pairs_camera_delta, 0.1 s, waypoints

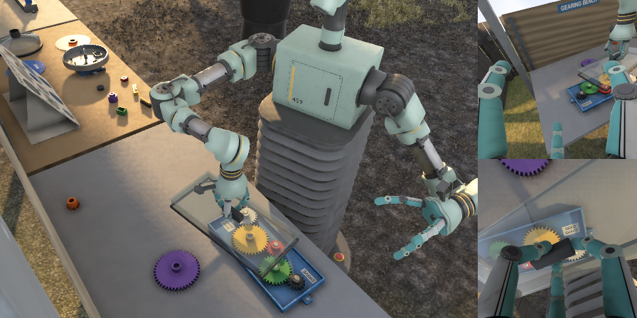R -24 148 1184, -3 74 68, 19 -66 73, 29, tips 0 -19 145, 26 16 145, -16 9 146. L 371 170 957, -93 35 -9, -35 -83 43, 142, tips 0 82 147, 71 -41 147, -71 -41 147. Base. Camera 1042, 2 -73 -68

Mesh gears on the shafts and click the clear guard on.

R: position x=+88 y=+46 z=-21 rotation rx=-0.2 ry=+7.7 rz=+7.2 grip=-14 thumb thumb_x=+0 thumb_y=+21 thumb_z=-11 index index_x=-26 index_y=-15 index_z=-13 middle middle_x=+26 middle_y=-16 middle_z=-18 | L: position x=+1 y=+0 z=+0 rotation rx=+0.3 ry=+0.0 rz=+0.0 | base forward=+0 left=+0 turn_left=+0.0
